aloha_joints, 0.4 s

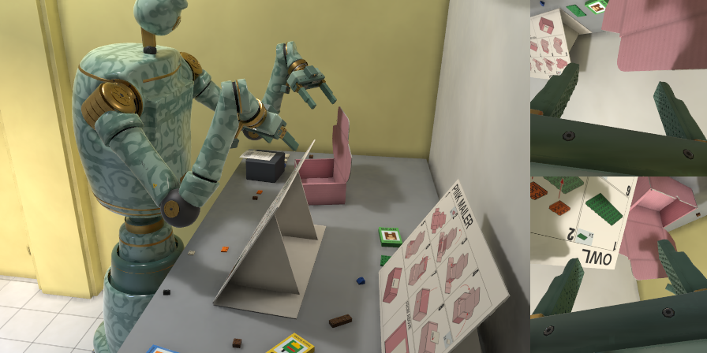R joints 50 20 -11 123 115 -136 45, 487 -123 1081, 38 62 -69, -85 52 -1, 80. L joints 51 14 1 119 98 -139 46, 553 196 1109, 64 -48 -60, 60 80 0, 80. Torso joints 300. Base. Camera 731 -1294 1495, -22 89 -39, 97 23 -1
[0.889, 0.238, 0.021, 2.083, 1.717, -2.426, 0.803, 0.73, 0.877, 0.352, -0.190, 2.155, 2.008, -2.371, 0.793, 0.72, 0.300, 0.000, 0.000, 0.000]

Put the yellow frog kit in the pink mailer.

[0.887, 0.240, 0.024, 2.085, 1.718, -2.425, 0.802, 0.73, 0.878, 0.351, -0.193, 2.156, 2.006, -2.371, 0.796, 0.72, 0.299, -0.012, -0.055, -0.197]
